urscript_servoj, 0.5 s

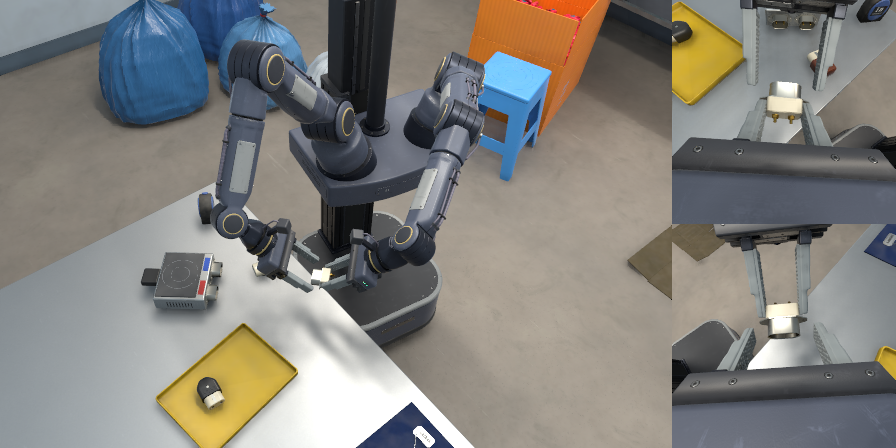R joints 51 22 -4 102 39 64 46, 383 -411 126, 43 60 -67, 81 -58 0, 70. L joints -42 87 4 33 33 69 87, 409 -375 121, -44 -62 -65, -82 58 0, 41. Torso joints 502. Camera 1074 -731 1170, -57 32 -76, 46 89 2
servoj([0.8914, 0.3838, -0.0724, 1.7764, 0.6855, 1.1225, 0.7948]) # right
rq_move(93) # right
servoj([-0.7269, 1.5144, 0.0745, 0.5802, 0.5678, 1.2051, 1.5266]) # left
rq_move(160) # left
set_torso([0.502])

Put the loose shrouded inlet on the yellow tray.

servoj([0.8824, 0.3973, -0.0668, 1.7867, 0.6926, 1.0990, 0.7883]) # right
servoj([-0.7264, 1.5134, 0.0750, 0.5818, 0.5683, 1.2047, 1.5258]) # left
rq_move(182) # left
